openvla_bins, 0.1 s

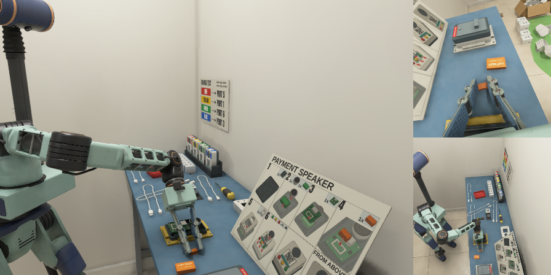R -42 320 864, 31 84 -45, -90 10 -43, 23. Base. Camera 1348, 0 -98 -22

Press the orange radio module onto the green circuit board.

128 128 128 128 128 128 0 128 128 128
